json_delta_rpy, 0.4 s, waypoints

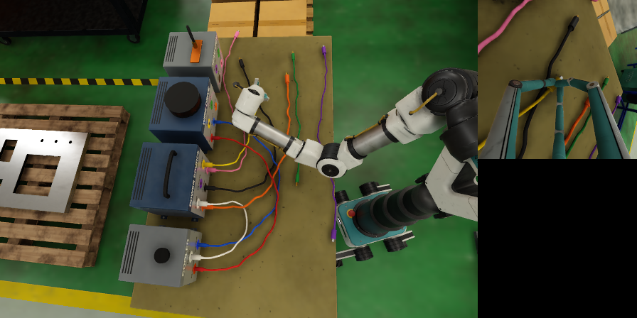R 395 -654 24, -25 -59 -77, -95 -1 32, 0, tips 0 -9 197, 0 -1 194, -2 8 197. Base. Camera 541 16 1089, 2 -34 -94, -96 27 -12

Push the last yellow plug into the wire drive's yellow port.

{"arm": {"position": {"x": -25.1, "y": 15.6, "z": 6.8}, "rotation": {"roll": -0.5, "pitch": 0.2, "yaw": 0.4}, "grip": 0.07, "thumb": {"thumb_x": 0.0, "thumb_y": -4.4, "thumb_z": 1.5}, "index": {"index_x": 11.3, "index_y": 7.7, "index_z": 4.8}, "middle": {"middle_x": -9.8, "middle_y": -0.8, "middle_z": 2.7}}, "base": {"forward": 0.0, "left": 0.1, "turn_left": 0.0}}
